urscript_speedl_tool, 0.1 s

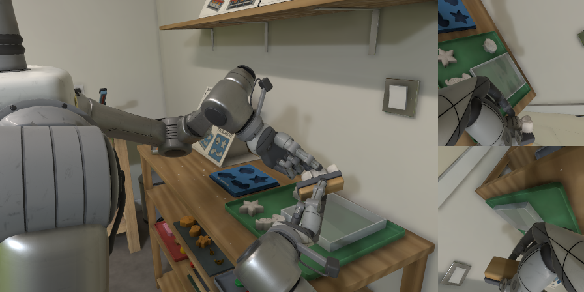R 195 293 581, 49 -59 64, 23 80 56, 20, tips 15 26 134, 16 76 135, 7 49 68, -11 46 61. L 191 261 622, 76 36 -55, -20 -67 -72, 15, tips 15 -29 133, 18 -72 136, 7 -48 68, -11 -47 60. Base. Camera 480, -1 31 95, 100 4 0

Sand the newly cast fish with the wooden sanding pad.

speedl(in_tool([-0.005, -0.001, 0.001, 0.00, 0.00, 0.00]), a=5) # right
rq_move(244) # right
set_thumb([0.000, 0.011, -0.010]) # right
set_index([0.000, 0.000, 0.000]) # right
set_middle([0.000, 0.000, 0.000]) # right
set_ring([0.000, 0.000, 0.000]) # right
speedl(in_tool([-0.095, 0.022, -0.073, 0.00, 0.00, 0.00]), a=5) # left
rq_move(254) # left
set_thumb([0.000, 0.000, 0.000]) # left
set_index([0.000, 0.000, 0.000]) # left
set_middle([0.000, 0.000, 0.000]) # left
set_ring([0.000, 0.000, 0.000]) # left
set_base([0.000, 0.000, 0.00])
